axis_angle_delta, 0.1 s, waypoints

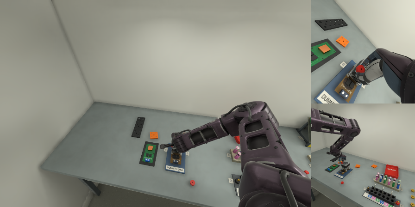R 447 -288 108, 0 0 -100, 89 -45 -1, 11, tips 14 23 104, 13 55 105, 6 37 56, -8 35 49, -18 34 45. Base. Camera 127 -39 758, 69 -30 -66, -41 -91 0

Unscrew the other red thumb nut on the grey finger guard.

rotation: 0.00 -0.01 1.00 54.0; gripper: 0.0; thumb: -0.1 0.6 -0.2; index: 0.1 -0.7 -0.2; middle: 0.0 0.0 0.0; ring: 0.0 0.0 0.0; little: 0.0 0.0 -0.1
base: 0.0 0.0 0.0
